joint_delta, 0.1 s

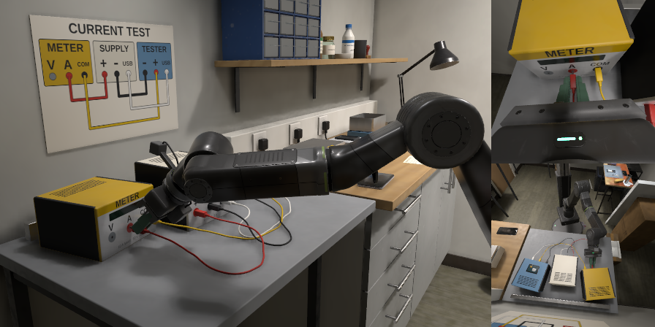R joints -3 47 49 -19 40 26, 856 -60 50, 71 -16 -68, -22 -97 0, 11. Torso joints 207. Camera 477 668 369, 21 -95 -24, -98 -22 -2

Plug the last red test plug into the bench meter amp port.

R503516472506508491489
